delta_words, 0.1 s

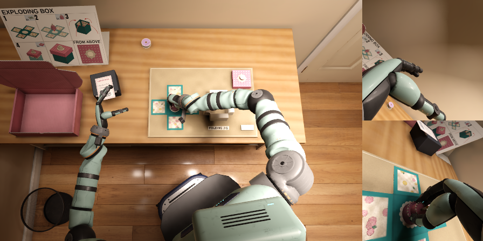R -22 1290 437, 0 100 0, -77 0 63, 21, tips 13 21 104, 18 54 105, 3 55 105. L -214 946 344, 80 -15 58, 59 11 -80, 81, tips 13 10 103, 18 -89 104, 3 -89 105. Base. Camera 2114, 1 96 27, 100 -1 0

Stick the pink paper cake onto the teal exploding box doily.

R up 4 close 15t500510498i499494499m501496499 L near 1 tipaway 0 B500500500
